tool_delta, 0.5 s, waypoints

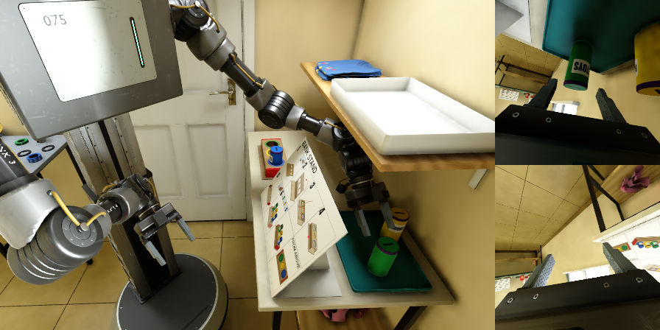R -207 605 455, 60 64 -49, 64 0 77, 91. L 363 567 492, 25 67 -70, 94 0 33, 74. Base. Camera 700, -1 57 82, 100 1 0

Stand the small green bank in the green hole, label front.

R500500500 L495499556499502500497 B500500500
